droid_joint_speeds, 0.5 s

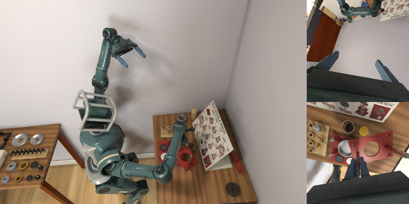R joints 109 41 -101 93 -76 91 41, 491 -202 997, 0 0 -100, 15 -99 0, 13. L joints 165 -12 128 24 113 106 155, 347 18 1596, 33 -86 -39, 91 40 -10, 110. Torso joints 341. Base. Camera 174 -845 2212, 18 65 -73, 92 -37 -10

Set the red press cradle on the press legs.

[-0.02, -0.46, 0.02, -0.22, 0.07, -0.06, 0.91, 1.00, 0.00, 0.00, 0.00, 0.00, 0.00, 0.00, 0.00, 0.00, 0.000, 0.000, 0.000, 0.000]
